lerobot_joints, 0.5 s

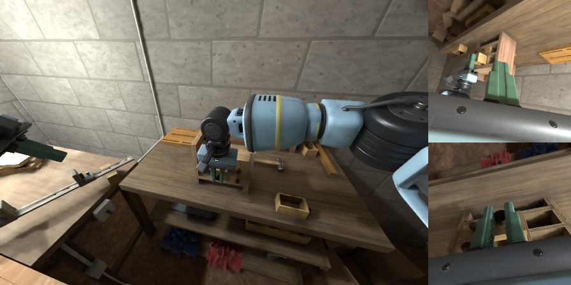R joints 132 11 -106 84 104 -79 84, 529 -21 958, 4 -2 -100, 25 97 -1, 15. L joints 72 63 -7 100 108 -99 -36, 478 373 1105, 26 -66 -71, 93 36 0, 0. Torso joints 407. Base. Head -1 35. Camera 202 -2 1330, 82 -2 -57, -2 -100 0
{"right_j1.pos": 131.9, "right_j2.pos": 11.4, "right_j3.pos": -106.4, "right_j4.pos": 84.2, "right_j5.pos": 104.2, "right_j6.pos": -78.8, "right_j7.pos": 83.7, "right_grip.pos": 14, "left_j1.pos": 71.9, "left_j2.pos": 62.9, "left_j3.pos": -6.7, "left_j4.pos": 99.9, "left_j5.pos": 108.2, "left_j6.pos": -99.5, "left_j7.pos": -36.3, "left_grip.pos": 0, "t1.pos": 406.7, "forward.pos": 0.0, "left.pos": 0.0, "turn_left.pos": 0.0, "pan.pos": -1.1, "tilt.pos": 34.6}

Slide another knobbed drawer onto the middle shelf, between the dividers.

{"right_j1.pos": 131.5, "right_j2.pos": 11.2, "right_j3.pos": -106.3, "right_j4.pos": 82.3, "right_j5.pos": 104.1, "right_j6.pos": -79.2, "right_j7.pos": 82.3, "right_grip.pos": 11, "left_j1.pos": 72.0, "left_j2.pos": 62.9, "left_j3.pos": -6.7, "left_j4.pos": 99.9, "left_j5.pos": 108.2, "left_j6.pos": -99.5, "left_j7.pos": -36.3, "left_grip.pos": 0, "t1.pos": 406.5, "forward.pos": 0.0, "left.pos": 0.0, "turn_left.pos": 0.0, "pan.pos": -1.1, "tilt.pos": 34.6}
